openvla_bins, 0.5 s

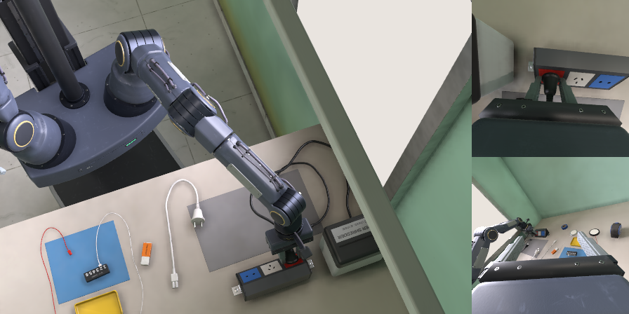R -565 82 1357, 85 52 -8, -51 85 7, 110. L 143 258 1567, 11 63 77, -94 32 -13, 36. Base. Camera 1588, -1 -41 -91

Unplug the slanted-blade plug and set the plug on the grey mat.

129 129 128 128 128 128 255 127 120 119 142 124 129 62 128 128 128
